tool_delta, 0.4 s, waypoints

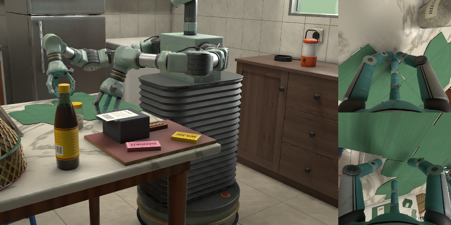R -467 423 1735, 22 90 -37, 47 -43 -77, 64, tips 0 -39 146, 35 20 147, -35 20 147. L -243 437 1450, -35 90 -25, -73 -43 -53, 7, tips 0 12 147, 10 -5 146, -10 -5 146. Base. Camera 453, 1 27 96, 100 -2 0

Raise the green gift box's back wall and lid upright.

R500498506500500500504t500494502i500500500m500500500 L500498507500500500503t500500500i500498501m499497501 B500500500
